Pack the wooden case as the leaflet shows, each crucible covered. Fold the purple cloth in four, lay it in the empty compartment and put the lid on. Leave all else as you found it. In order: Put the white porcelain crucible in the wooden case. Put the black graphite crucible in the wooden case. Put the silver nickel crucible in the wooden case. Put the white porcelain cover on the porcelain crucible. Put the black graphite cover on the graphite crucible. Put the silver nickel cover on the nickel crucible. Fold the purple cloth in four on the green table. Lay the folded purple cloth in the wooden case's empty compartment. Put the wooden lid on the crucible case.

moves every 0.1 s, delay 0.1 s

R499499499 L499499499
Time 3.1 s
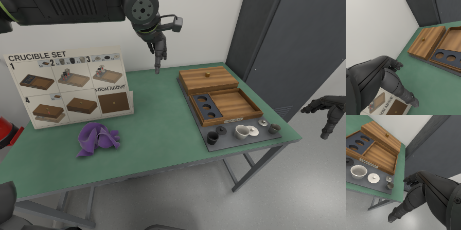C545 R604576319500600500515500599080t513490603i518589604m503590605r489590602l476588586e629547228 L491551361500600500485500401080t513510603i518411604m503410605r489410602l476412586e420508300

B500498505
B498494518
B497488535
B496483550
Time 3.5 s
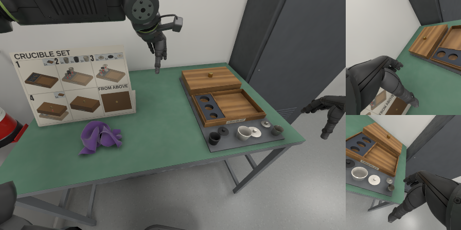C545 R604576319500600500515500599080t513490603i518589604m503590605r489590602l476588586e629547226 L491552361500600500485500401080t513510603i518411604m503410605r489410602l476412586e421508301

B496479561
L500500499 B495478566
B495478566
B496480561
